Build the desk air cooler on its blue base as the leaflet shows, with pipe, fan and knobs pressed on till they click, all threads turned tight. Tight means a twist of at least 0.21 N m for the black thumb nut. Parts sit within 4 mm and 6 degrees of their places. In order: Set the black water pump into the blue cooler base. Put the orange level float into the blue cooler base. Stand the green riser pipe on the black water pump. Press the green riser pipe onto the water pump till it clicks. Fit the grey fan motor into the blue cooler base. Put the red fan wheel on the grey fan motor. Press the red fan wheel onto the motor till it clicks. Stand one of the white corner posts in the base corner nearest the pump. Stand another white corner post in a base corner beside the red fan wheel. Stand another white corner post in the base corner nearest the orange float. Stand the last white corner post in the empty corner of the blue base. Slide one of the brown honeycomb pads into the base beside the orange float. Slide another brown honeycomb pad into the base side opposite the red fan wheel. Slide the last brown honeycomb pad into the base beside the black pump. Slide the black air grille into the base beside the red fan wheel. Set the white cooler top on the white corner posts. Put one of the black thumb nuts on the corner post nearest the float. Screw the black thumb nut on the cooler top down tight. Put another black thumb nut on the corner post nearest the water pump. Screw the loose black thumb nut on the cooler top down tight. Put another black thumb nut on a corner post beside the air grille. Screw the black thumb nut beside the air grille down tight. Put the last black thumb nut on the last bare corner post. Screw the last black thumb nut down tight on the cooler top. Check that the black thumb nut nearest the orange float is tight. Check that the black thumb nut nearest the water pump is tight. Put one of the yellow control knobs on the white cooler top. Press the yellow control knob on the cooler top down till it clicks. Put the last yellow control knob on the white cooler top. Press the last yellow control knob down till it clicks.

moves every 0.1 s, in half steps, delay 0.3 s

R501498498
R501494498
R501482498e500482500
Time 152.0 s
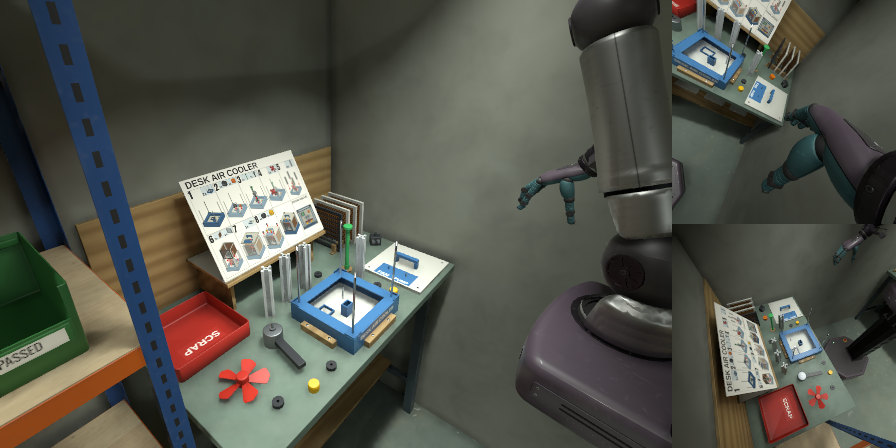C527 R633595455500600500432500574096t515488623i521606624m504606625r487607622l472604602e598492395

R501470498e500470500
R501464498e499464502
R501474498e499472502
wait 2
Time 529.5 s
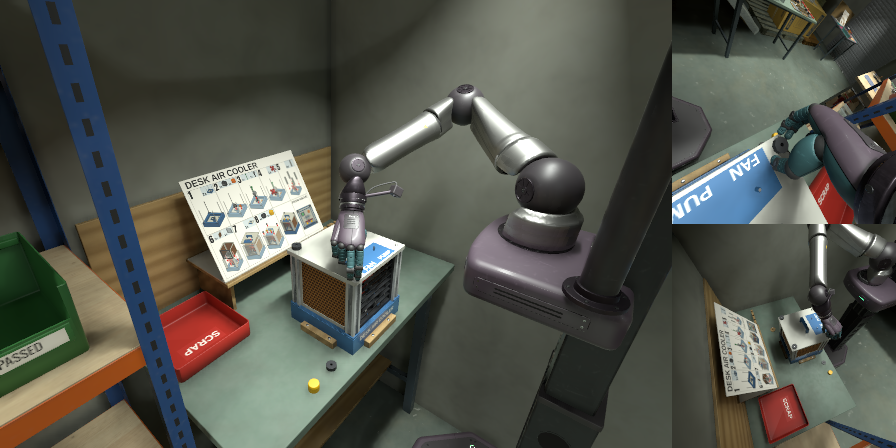C527 R514621427499600501500501400035t515522624i523572626m506572626r490542560l479539555e583539493

R501498498501342498500
R501498498503344499500l501500502e394484424
R501498498503344499500e408448413
R501496498503344499500e425404400
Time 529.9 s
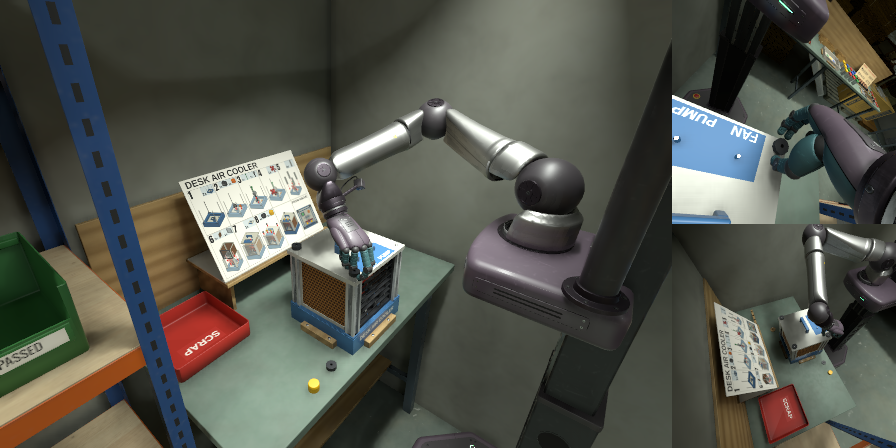C527 R514621427499600499573500431035t515522624i524571625m506571626r490540565l478539557e564546487

R503496499503344499500e442400406
R503496499503344499500e463396412
R504496500501344498500
R503496502501344498500
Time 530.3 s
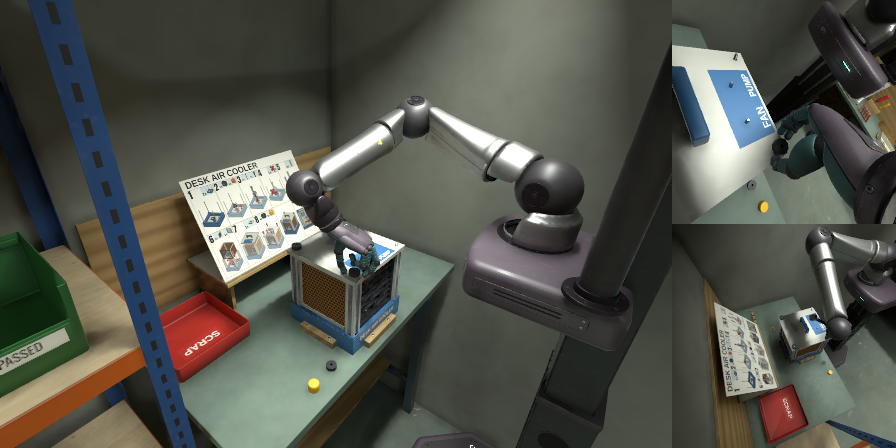C527 R514621426499600499600501506035t515522624i524571625m506571626r490540566l479539559e549540475

R502498501501344498500
R503498499500344500500
R503498499502344501500
R504496498502344501500
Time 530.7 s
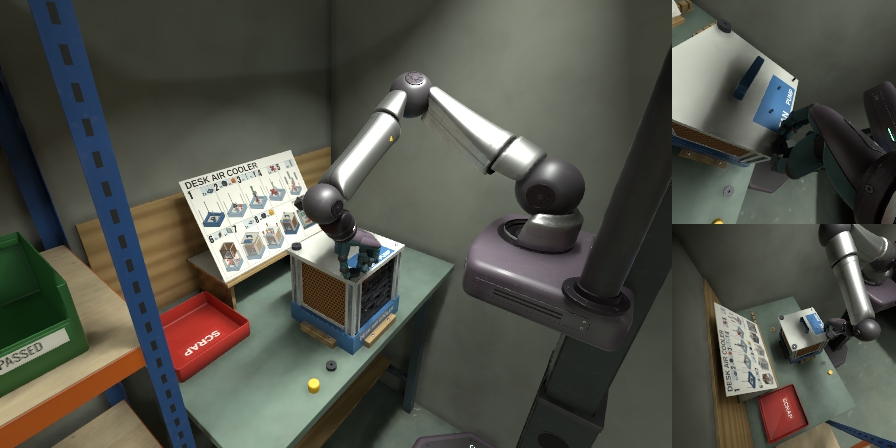C527 R514621426500600499565501576035t515522624i524571625m506571626r490540566l479539559e545527464

R504498498502344501500e586454543
R504498498502344501500
R505498499500344500500e629464565
R505496499502344501500
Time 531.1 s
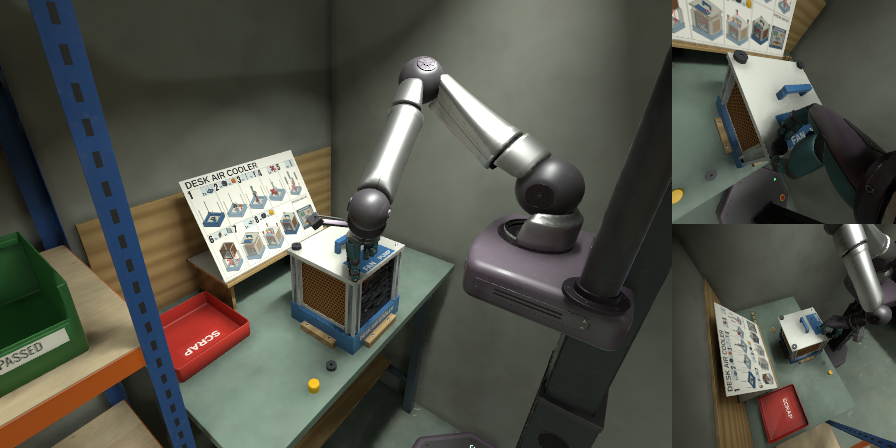C527 R513621427500600499489501599035t515522624i524571625m506571626r490540566l479539559e550519465

R507496500500344500500e653468556
R507498500501344503500
R506498501499346502500
R504498500498350503500
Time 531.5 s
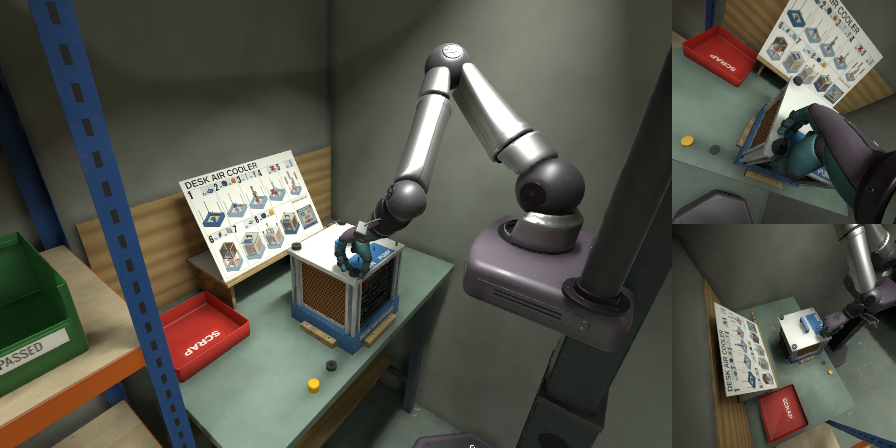C527 R513621426501600499420501560035t515522624i524571625m506571626r490540566l479539559e567513473

R501496503498354503500
R499494502498354503500
R498492503496352502500
R502494504497350501500
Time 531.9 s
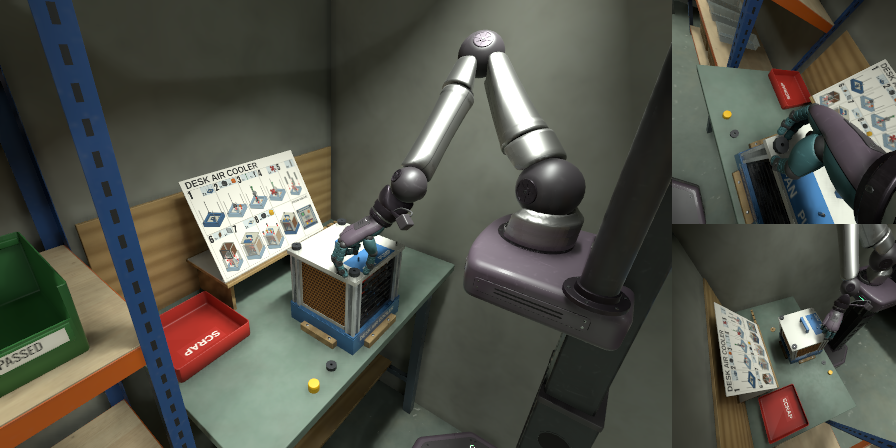C527 R514621426502600501401502484035t515522624i524571625m506571626r490540566l479539559e584505474

R506496506498348499500
R507498507501346498500
R505500508501346498500e407546488
R503500507503344499500
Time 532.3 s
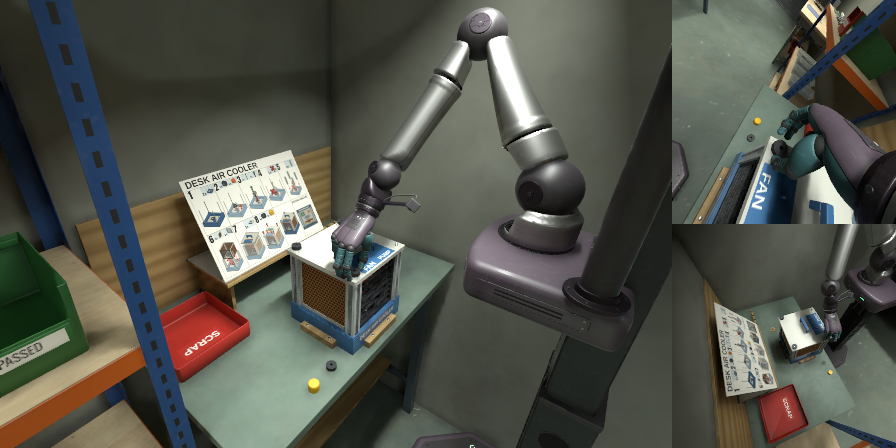C527 R513621425499600500440499420035t515522624i524571625m506571626r490540566l479539559e576497462

R500500504501344498500
R499498502501344498500
R497498501501346498500
R498498499503346499500
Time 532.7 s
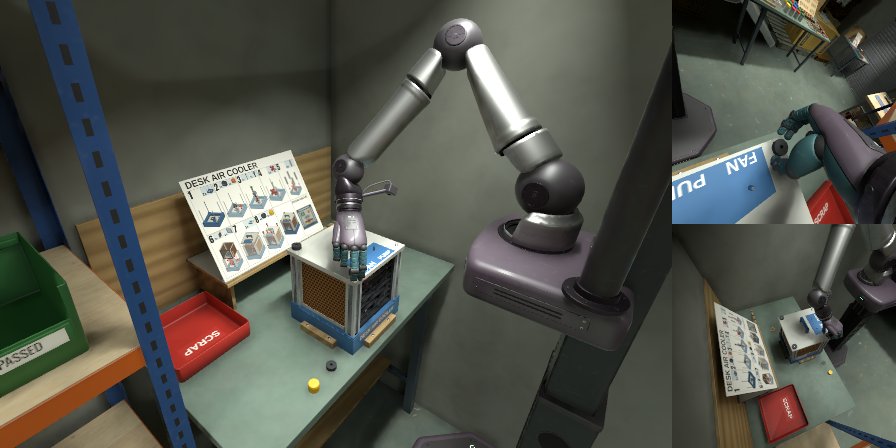C527 R514621426499600499517500401035t515522624i524571625m506571626r490540566l479539559e564503461

R498498499502346501500
R498498496502346501500
R498500496500368500500
R499502497501398498500
